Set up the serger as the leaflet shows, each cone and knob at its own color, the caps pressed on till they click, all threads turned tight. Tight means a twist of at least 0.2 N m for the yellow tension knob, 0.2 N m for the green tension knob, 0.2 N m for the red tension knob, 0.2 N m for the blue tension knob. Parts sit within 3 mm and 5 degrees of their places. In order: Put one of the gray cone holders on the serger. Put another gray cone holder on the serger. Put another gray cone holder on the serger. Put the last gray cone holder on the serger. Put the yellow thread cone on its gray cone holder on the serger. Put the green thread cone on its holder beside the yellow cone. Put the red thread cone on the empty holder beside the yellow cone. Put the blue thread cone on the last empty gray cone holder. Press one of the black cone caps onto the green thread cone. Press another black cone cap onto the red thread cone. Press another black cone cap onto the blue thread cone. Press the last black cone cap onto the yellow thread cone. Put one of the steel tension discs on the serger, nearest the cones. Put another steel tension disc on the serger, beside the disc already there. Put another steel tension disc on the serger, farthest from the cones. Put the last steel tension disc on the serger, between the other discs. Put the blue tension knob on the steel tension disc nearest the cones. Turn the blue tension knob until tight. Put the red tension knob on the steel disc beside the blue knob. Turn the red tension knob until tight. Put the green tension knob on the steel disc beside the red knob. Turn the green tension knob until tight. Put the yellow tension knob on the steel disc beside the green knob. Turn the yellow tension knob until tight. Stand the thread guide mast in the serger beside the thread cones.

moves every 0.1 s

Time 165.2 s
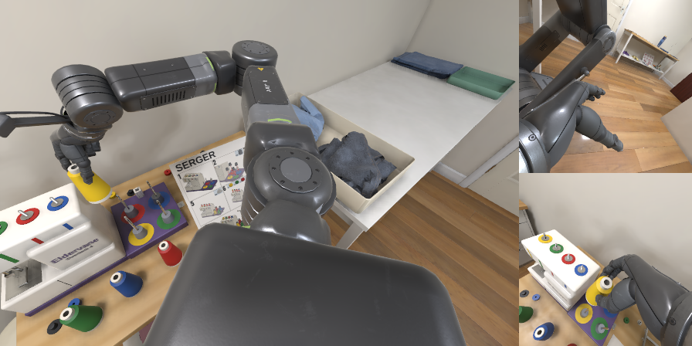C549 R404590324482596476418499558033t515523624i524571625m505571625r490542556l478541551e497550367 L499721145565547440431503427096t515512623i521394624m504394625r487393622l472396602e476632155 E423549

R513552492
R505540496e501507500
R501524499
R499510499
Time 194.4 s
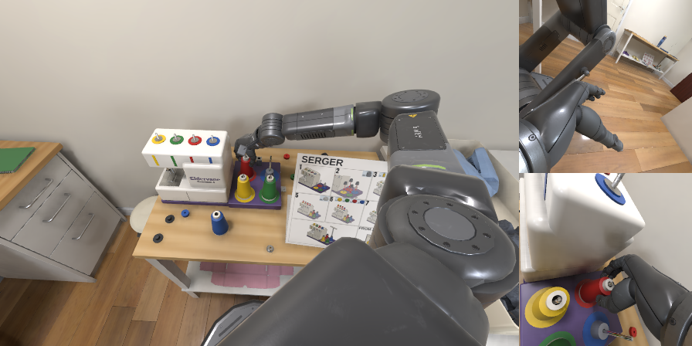C549 R488638382500600501430499572032t514523624i524571625m506571625r490543556l478542551e576563341 L444721164511547412401503489096t515512623i521394624m504394625r487393622l472396602e433632187 E463549

R499500500500501500500t500499500m500501500
R499500501500499500500t500499500i500502500m500502500
Rt500499500i500502500m500502500
R500500501500501500500t500498500i500503500m500503500
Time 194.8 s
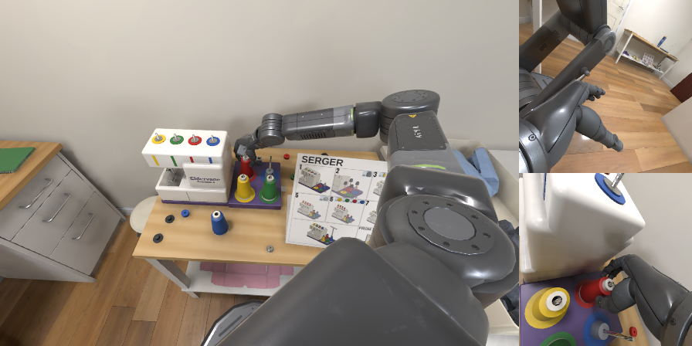C549 R488638382500600501430499572037t513521624i524573625m506573625r490543556l478542551e576563341 L444721164511547412401503489096t515512623i521394624m504394625r487393622l472396602e433632187 E463549

R499500500500501500500t501491500i500508500m500508500r500498503l501498502
R499498500500499500500t501491500r500499503l500499503
R499489500r500498506l501498505
R499477500t501498500m501502500l500499504
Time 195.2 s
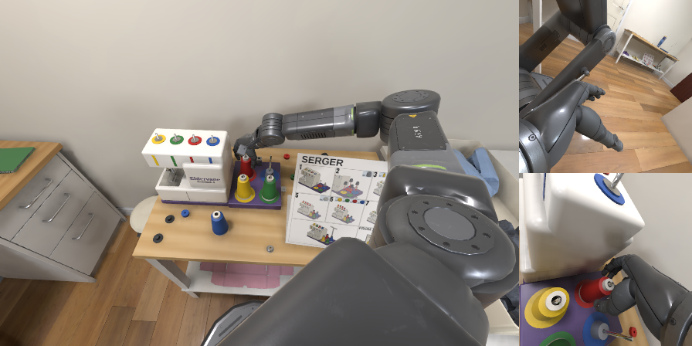C549 R488637382500600501430499571053t514512624i524581625m506581625r490542560l478540554e576563341 L444721164511547412401503489096t515512623i521394624m504394625r487393622l472396602e433632187 E463549

R499460499
R499447498r500500502l500500502e507480498
R498439496r500500502
R496440493r500500502l501500502
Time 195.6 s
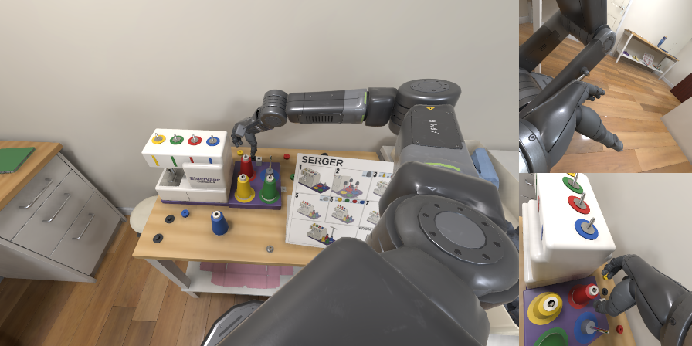C549 R488619381499600501430498571054t515512624i524581625m507581625r490541563l478539558e579556340 L444721164511547412401503489096t515512623i521394624m504394625r487393622l472396602e433632187 E463549

R494442487r500500502
R491444481
R487449471r500499501l500500501
R484457462499499499500
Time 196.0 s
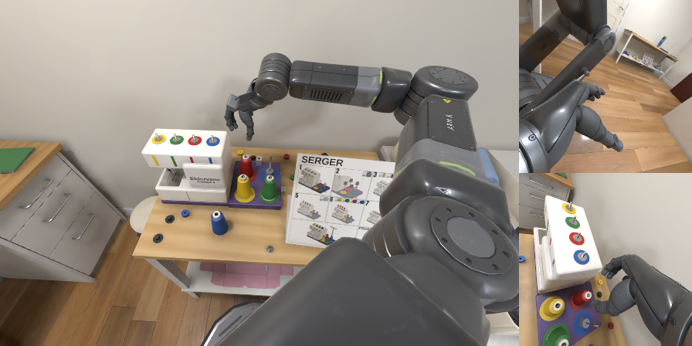C549 R485597374499600501430498571054t515512624i524581625m507581625r490541565l479539559e580551339 L444721164511547412401503489096t515512623i521394624m504394625r487393622l472396602e433632187 E463549

R481469454499497499500
R479480448499495499500e487488505
R478493445500491500500
R478503445500487500500
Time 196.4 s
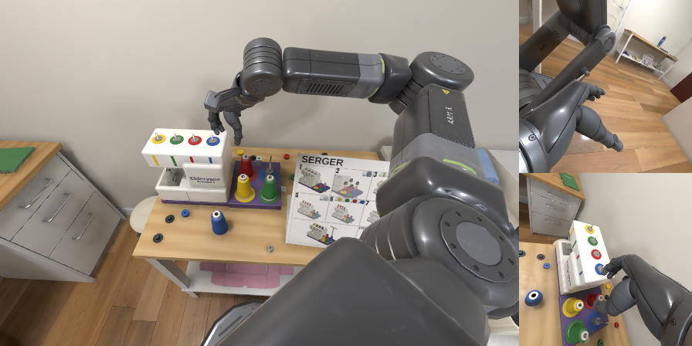C549 R478588355500600501425499567054t515512624i524581625m507581625r490540566l479539560e575547342 L444721164511547412401503489096t515512623i521394624m504394625r487393622l472396602e433632187 E463549

R479517448499484500500
R480528453499483500500
R484540461499482499500
R487547469499482500500e490516505
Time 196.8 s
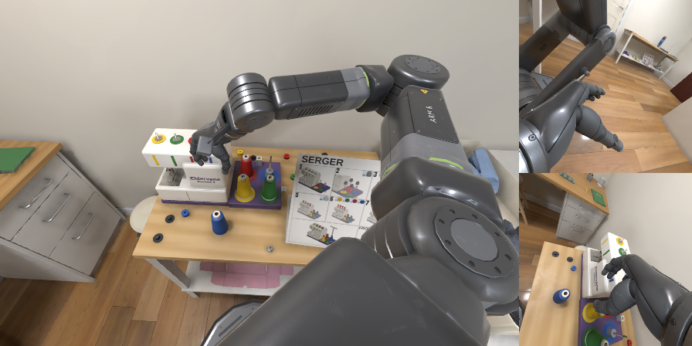C549 R471598336500600501412500548054t515512624i524581625m507581625r490540566l479539560e569550345 L444721164511547412401503489096t515512623i521394624m504394625r487393622l472396602e433632187 E463549

R491554478499482500500
R494557484500483500500
R496560490500484500500
R497557495500487500500
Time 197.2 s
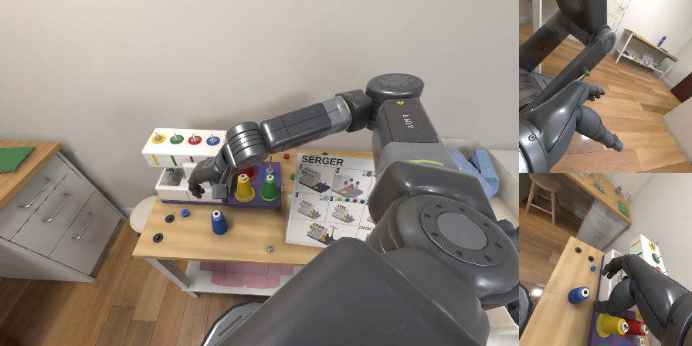C549 R468620329500600500404500527054t515512624i524581625m507581625r490540566l479539560e565559346 L444721164511547412401503489096t515512623i521394624m504394625r487393622l472396602e433632187 E463549

R499546498499491500500
R499532499500495500500
R499515500
R500505501
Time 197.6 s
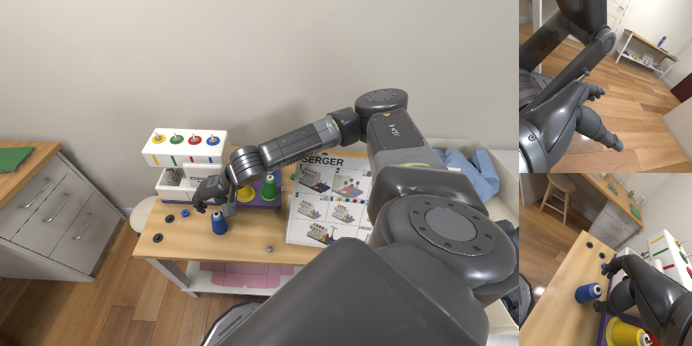C549 R467634328501600500402500518054t515512624i524581625m507581625r490540566l479539560e564565345 L444721164511547412401503489096t515512623i521394624m504394625r487393622l472396602e433632187 E463549

R500500501
hold
hold
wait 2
R500508501499500501500
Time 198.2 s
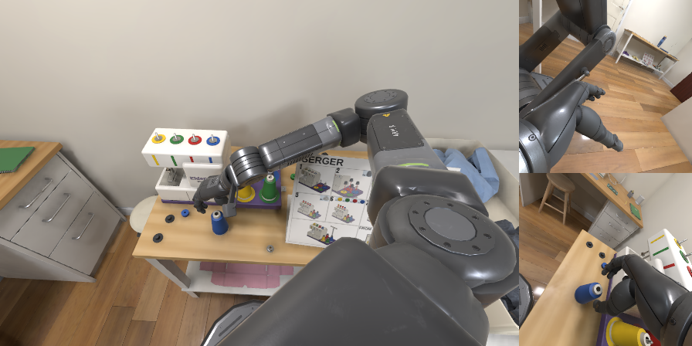C549 R468634328500600500402500518054t515512624i524581625m507581625r490540566l479539560e564565345 L444721164511547412401503489096t515512623i521394624m504394625r487393622l472396602e433632187 E463549

R501517501e499505499
R501523501
R500522501
R500520500
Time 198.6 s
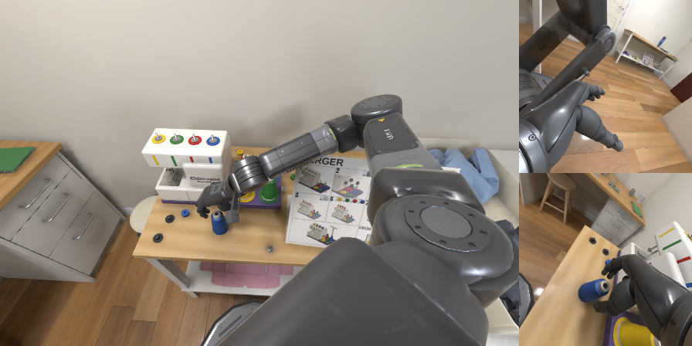C549 R468643328500600500402500518054t515512624i524581625m507581625r490540566l479539560e564568345 L444721164511547412401503489096t515512623i521394624m504394625r487393622l472396602e433632187 E463549

R499516500
R499509500
hold
hold
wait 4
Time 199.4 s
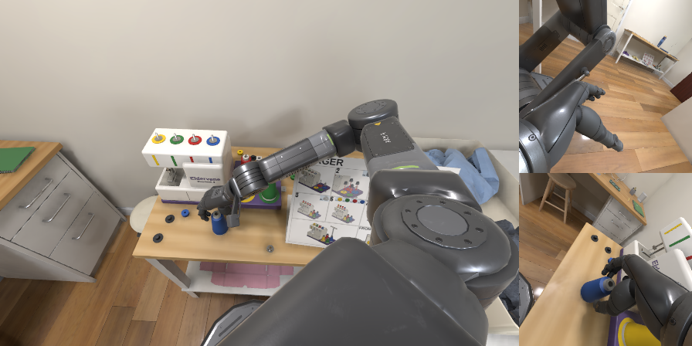C549 R468646328499600500402500518054t515512624i524581625m507581625r490540566l479539560e563571345 L444721164511547412401503489096t515512623i521394624m504394625r487393622l472396602e433632187 E463549

hold
hold
R499500501
R500500502
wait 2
R499499500
hold
Rt500506500i500494500m500494500
